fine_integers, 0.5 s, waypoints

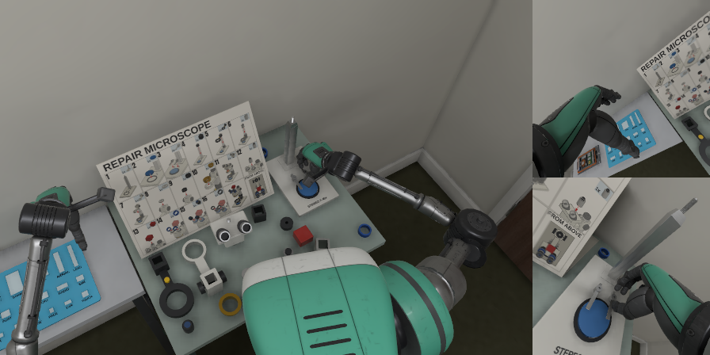R 582 -323 48, 17 0 -99, 99 2 17, 19, tips 15 30 125, 24 64 126, 7 64 125, -9 41 65, -22 39 59. L 540 296 341, 0 0 -100, -100 0 0, 96, tips 15 12 123, 21 -106 124, 4 -106 125, -13 -107 122, -28 -104 102. Base. Camera -44 184 1229, 47 -27 -84, -48 -88 2
58162,-32282,4827,21088,21581,1818,1867,1467,2987,12484,2410,6357,12578,653,6352,12517,-950,4076,6547,-2166,3906,5915,54023,29596,34093,22209,-22206,2,9600,1510,1203,12308,2107,-10567,12423,401,-10620,12530,-1250,-10691,12154,-2810,-10441,10220,0,0,0

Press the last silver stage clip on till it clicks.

56879,-32458,5026,20546,21004,2829,1879,1479,3009,12486,2408,6362,12577,655,6346,12520,-952,4099,6484,-2150,3900,5914,54024,29592,34092,22210,-22209,6,9600,1510,1203,12308,2107,-10567,12423,401,-10620,12530,-1250,-10691,12154,-2810,-10441,10220,1,-4,-1
